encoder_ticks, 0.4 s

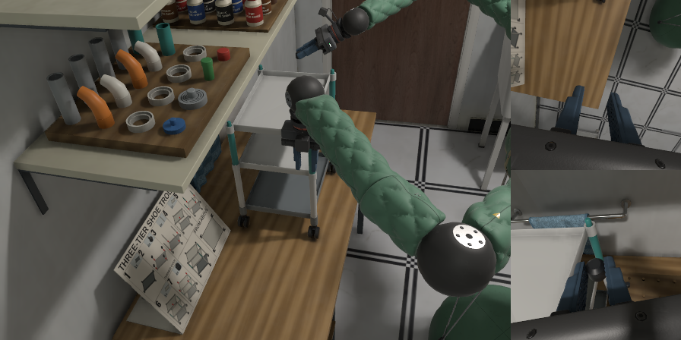R joints 102 62 -101 119 41 -44 -116, 844 -250 478, 85 27 -46, 30 -95 0, 22. L joints 111 61 -99 114 -79 94 -37, 690 329 479, 2 1 -100, -100 -1 -2, 30. Torso joints 780. Base. Camera 447 1259 1298, 29 -70 -65, -95 -30 -10
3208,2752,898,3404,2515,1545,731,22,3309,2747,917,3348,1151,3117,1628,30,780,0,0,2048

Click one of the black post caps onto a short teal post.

3208,2641,905,3361,2509,1538,758,0,3309,2747,918,3349,1151,3117,1628,30,780,0,0,2048
